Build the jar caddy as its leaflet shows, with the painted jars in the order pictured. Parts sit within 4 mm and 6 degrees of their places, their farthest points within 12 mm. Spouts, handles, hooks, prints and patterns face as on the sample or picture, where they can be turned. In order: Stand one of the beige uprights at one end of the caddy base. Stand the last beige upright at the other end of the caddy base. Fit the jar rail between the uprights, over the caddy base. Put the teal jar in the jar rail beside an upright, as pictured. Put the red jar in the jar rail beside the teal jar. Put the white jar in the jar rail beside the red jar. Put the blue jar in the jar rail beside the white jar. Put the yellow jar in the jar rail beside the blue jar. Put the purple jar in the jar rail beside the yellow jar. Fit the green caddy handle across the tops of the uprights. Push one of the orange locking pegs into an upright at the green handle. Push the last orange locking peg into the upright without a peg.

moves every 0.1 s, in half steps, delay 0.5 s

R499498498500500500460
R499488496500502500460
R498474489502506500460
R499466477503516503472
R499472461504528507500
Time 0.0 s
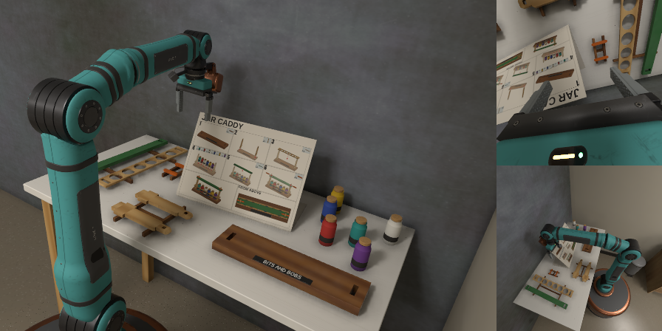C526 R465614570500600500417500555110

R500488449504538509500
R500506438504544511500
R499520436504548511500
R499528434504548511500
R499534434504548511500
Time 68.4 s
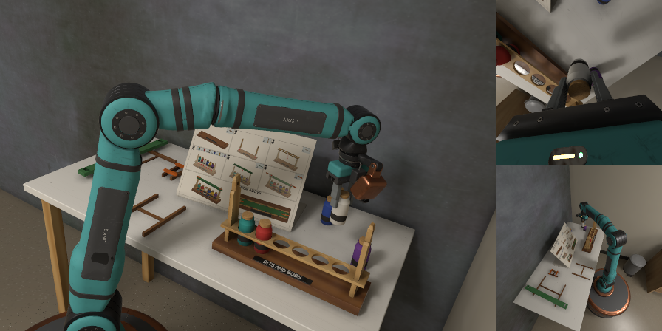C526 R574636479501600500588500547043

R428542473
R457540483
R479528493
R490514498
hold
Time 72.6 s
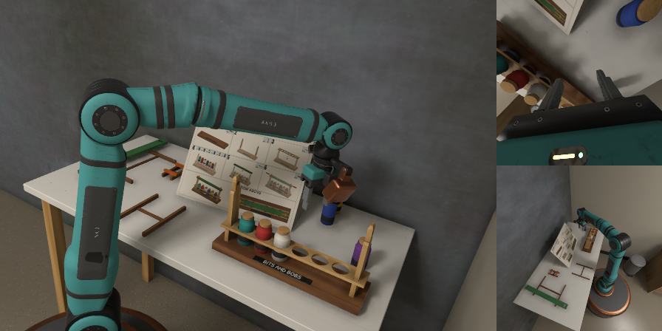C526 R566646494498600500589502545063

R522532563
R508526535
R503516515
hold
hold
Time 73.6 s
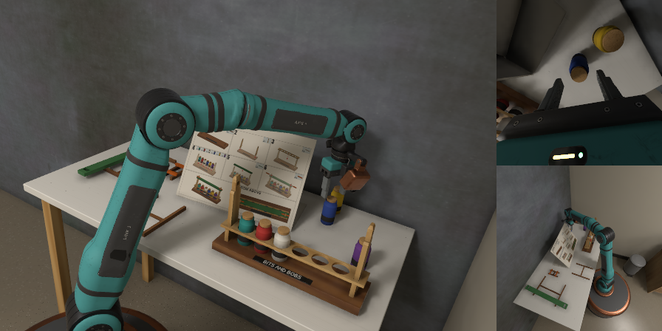C526 R583653522500600500590500545063

R496548499
R496536499
R498520500
R498508500
hold
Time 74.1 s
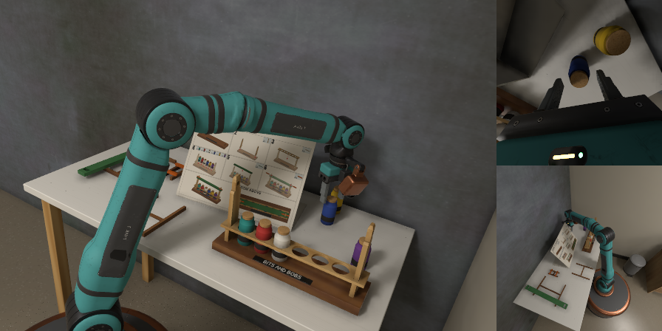C526 R583660522501600500589500545063

R498498500500500500460
R498496500500500500460
R498496500500500500460
R498496500500500500490
R496496499500500500490
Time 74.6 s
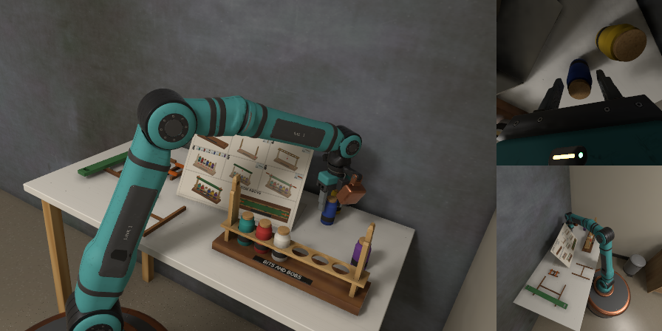C526 R583666522501600500589499545063

R496496499500500500490
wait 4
R498480500
R498462493500498500500
R491446469502494500500
R484444439502488500500
R475446408501482502500
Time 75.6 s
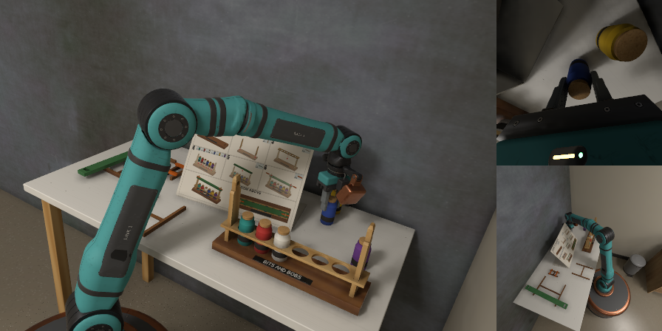C526 R583666522501600500589499545043

R465452389501476502500
R456458383501472502500
R446458380500472500500
R437458384500472500500
R430458389499470498500
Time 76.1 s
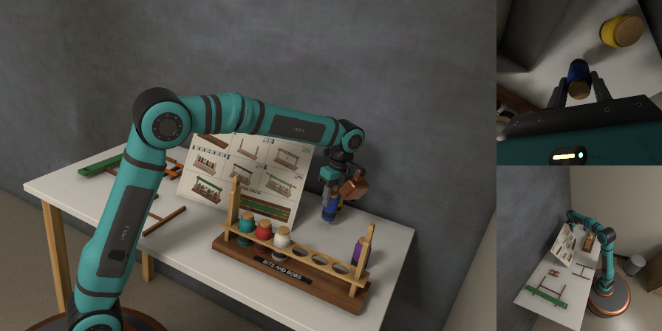C526 R581657514500600501587500550043

R425460392499470498500
R421462393499470498500
R421466391498470500500
R423470393498470500500
R432480399498474500500
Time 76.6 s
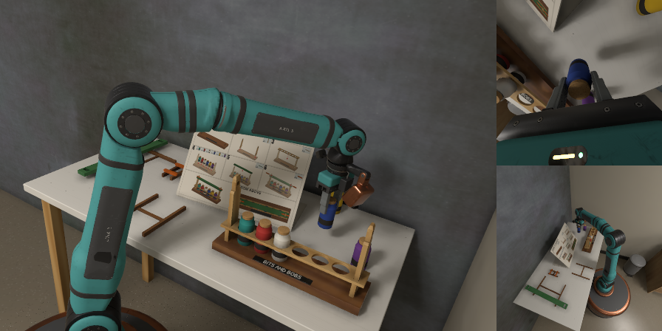C526 R571649490499600502575499567043

R441488412498478500500
R457500432498482500500
R468508453498488500500
R481508475
hold
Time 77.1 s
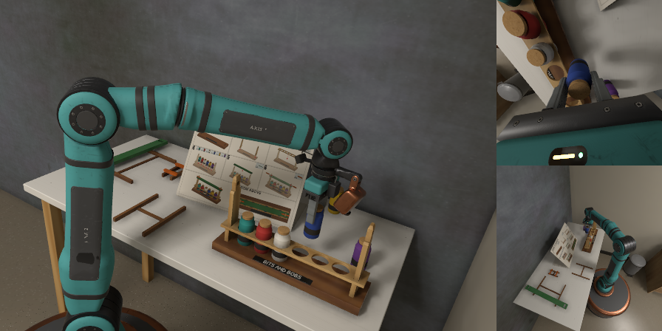C526 R557643469500600501560499580043

hold
hold
hold
R498506500
R498518500
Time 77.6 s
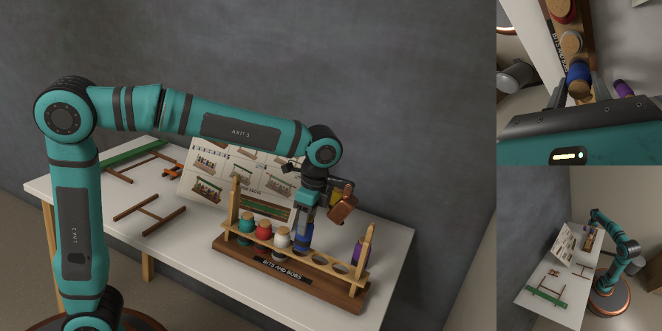C526 R549644458500600501552499586043

R498534500
R498544500
R498554500
R498558500
R498550500
R496538499
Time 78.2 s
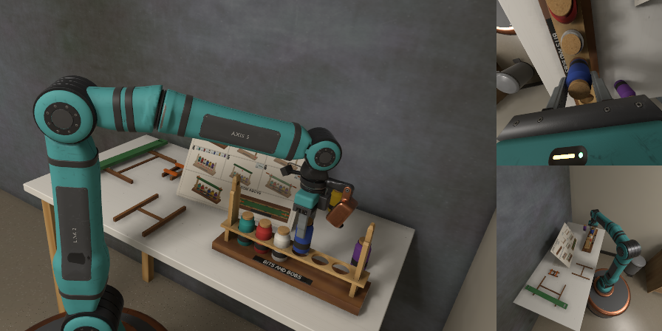C526 R549646458500600500552500586043

hold
hold
hold
hold
hold
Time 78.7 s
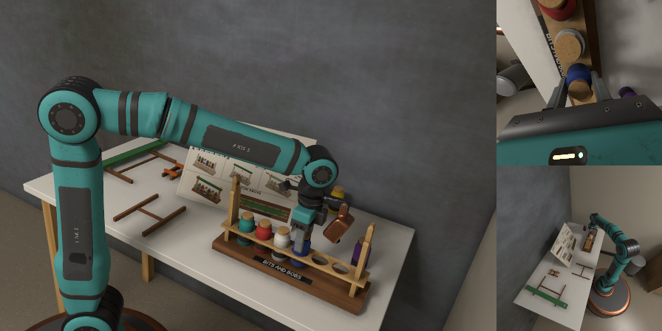C526 R550658458500600501552500586043

R498500500500498500513
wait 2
R498496500
R498484500
R498466500
R498442501
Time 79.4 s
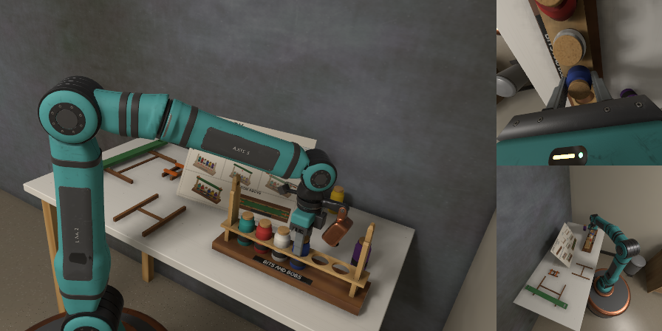C526 R549659458500600500551500586056

R499422504
R511420523500500500507
R531438553500496500500
R549460586500494500500
R563476608500492500500
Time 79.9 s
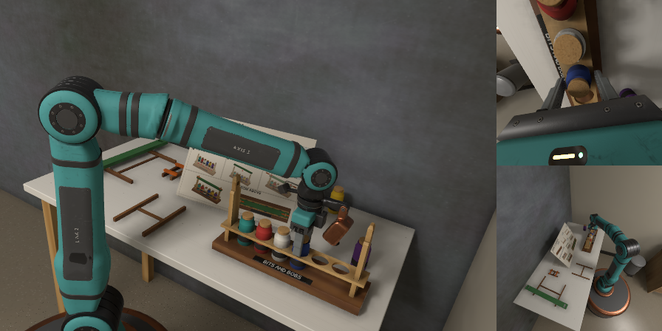C526 R550657458500600500551500586056

R568482619500492502500
R571484622501492502500
R573484623501492502500
R575482623503492503500
R575482623503492503500
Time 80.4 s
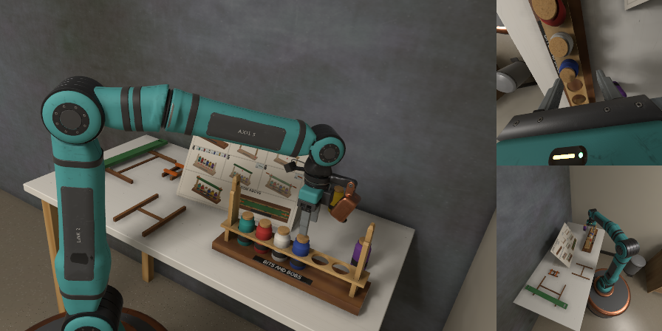C526 R555644467500600500549500587063

R575484625503492503500
R571488624501492502500
R568494627502492500500
R562506628500490498500
R557520631501488496500
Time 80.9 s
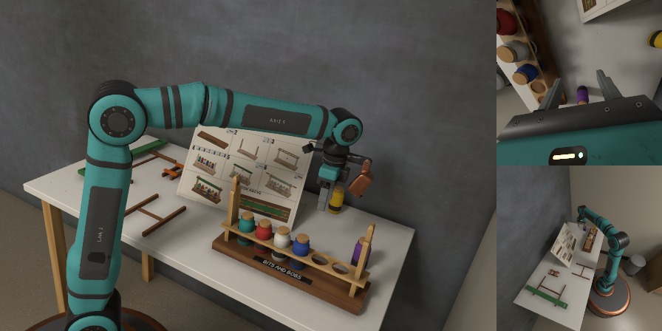C526 R569641490498600500544501590063

R548536625499488494500
R541554613499488494500
R528560589
R517558558501494496500
R507542530
